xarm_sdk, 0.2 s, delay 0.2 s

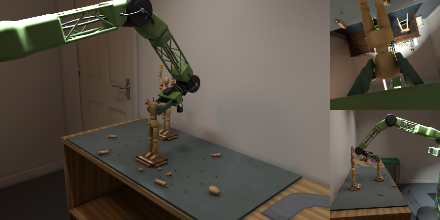R 808 230 1090, -87 -26 -42, 28 -96 0, 58. Base. Camera 265 -1009 1487, 42 86 -28, 90 -43 1
arm.set_servo_cartesian([807.9, 229.7, 1090.1, 180.0, 65.2, 16.5])
arm.set_gripper_position(472)
base.move(0.0, 0.0, 0.0)

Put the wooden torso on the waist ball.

arm.set_servo_cartesian([808.0, 229.9, 1086.7, 181.2, 65.4, 17.6])
arm.set_gripper_position(376)
base.move(0.0, 0.1, 0.0)
